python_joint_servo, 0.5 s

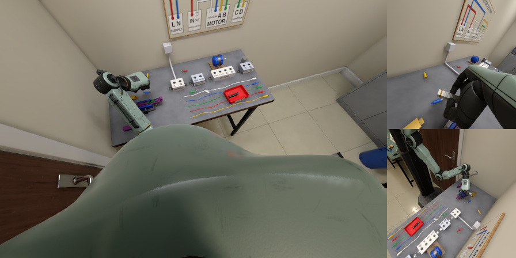R joints -25 27 102 -41 -104 72, 678 139 905, 29 8 -95, 48 -87 7, 4, tips 22 39 128, 25 69 131, 8 54 77, -13 51 68. Torso joints 557. Base. Camera 86 -16 1512, 38 -11 -92, -27 -96 0
arm.servo_j([-0.445, 0.464, 1.787, -0.718, -1.814, 1.263])
arm.gripper.move(0.004)
arm.move_thumb(0.022, 0.039, 0.128)
arm.move_index(0.025, 0.069, 0.131)
arm.move_middle(0.008, 0.054, 0.077)
arm.move_ring(-0.013, 0.051, 0.068)
torso.move(0.557)
base.move(0.000, 0.000, 0.000)

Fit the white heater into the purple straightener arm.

arm.servo_j([-0.433, 0.369, 1.954, -0.530, -1.717, 0.969])
arm.gripper.move(0.000)
arm.move_thumb(0.022, 0.041, 0.127)
arm.move_index(0.025, 0.066, 0.130)
arm.move_middle(0.008, 0.053, 0.080)
arm.move_ring(-0.013, 0.050, 0.071)
